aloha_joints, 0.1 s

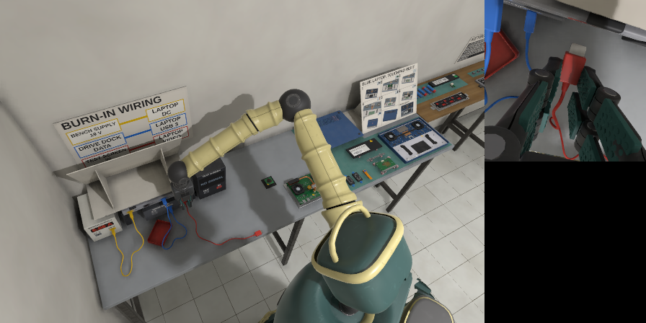R joints 119 35 50 106 105 63 -89, 740 -150 133, 5 -2 -100, -51 -86 0, 19. Torso joints 627. Base. Camera 175 324 1325, 32 -53 -79, -83 -55 3
[2.081, 0.603, 0.868, 1.846, 1.839, 1.101, -1.561, 0.17, 0.627, 0.000, 0.000, 0.000]

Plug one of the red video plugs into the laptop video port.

[2.076, 0.603, 0.866, 1.832, 1.833, 1.097, -1.572, 0.00, 0.627, 0.000, 0.000, 0.001]
